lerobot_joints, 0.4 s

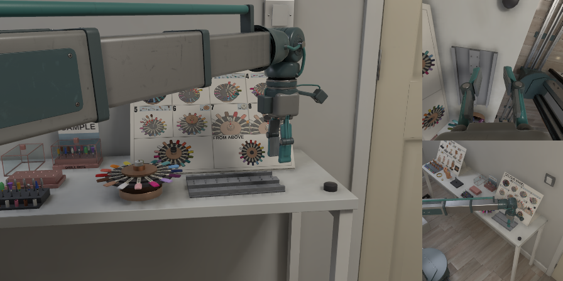R joints 43 93 166 165 0 -93 34, 623 -543 88, 0 0 -100, -97 -22 0, 38. Torso joints 585. Base. Camera -156 -327 323, 96 -9 -25, -9 -100 -1
{"j1.pos": 43.5, "j2.pos": 92.9, "j3.pos": 166.1, "j4.pos": 164.9, "j5.pos": 0.1, "j6.pos": -93.0, "j7.pos": 33.6, "grip.pos": 40, "t1.pos": 585.0, "forward.pos": 0.0, "left.pos": 0.0, "turn_left.pos": 0.0}

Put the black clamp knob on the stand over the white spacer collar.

{"j1.pos": 49.1, "j2.pos": 90.6, "j3.pos": 202.5, "j4.pos": 201.4, "j5.pos": -0.3, "j6.pos": -90.8, "j7.pos": -3.6, "grip.pos": 40, "t1.pos": 585.0, "forward.pos": 0.0, "left.pos": 0.0, "turn_left.pos": 0.0}
